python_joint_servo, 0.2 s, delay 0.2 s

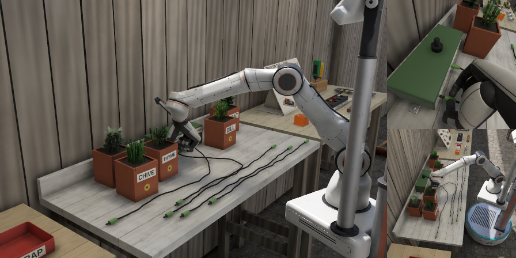R joints -43 36 76 -56 80 115, 655 389 887, 28 29 -91, 29 -93 -21, 0, tips 25 51 154, 26 79 157, 9 64 91, -14 61 80, -31 59 73. Torso joints 410. Base. Camera -813 1206 1573, 80 -50 -33, -53 -85 0
arm.servo_j([-0.750, 0.626, 1.324, -0.980, 1.397, 2.003])
arm.gripper.move(0.000)
arm.move_thumb(0.025, 0.051, 0.154)
arm.move_index(0.026, 0.079, 0.157)
arm.move_middle(0.009, 0.064, 0.091)
arm.move_ring(-0.014, 0.061, 0.080)
arm.move_little(-0.031, 0.059, 0.073)
torso.move(0.410)
base.move(0.000, 0.000, 0.000)

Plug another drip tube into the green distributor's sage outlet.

arm.servo_j([-0.749, 0.627, 1.323, -0.981, 1.394, 2.008])
arm.move_thumb(0.027, 0.059, 0.150)
arm.move_index(0.027, 0.071, 0.153)
arm.move_middle(0.009, 0.064, 0.090)
arm.move_little(-0.030, 0.059, 0.072)
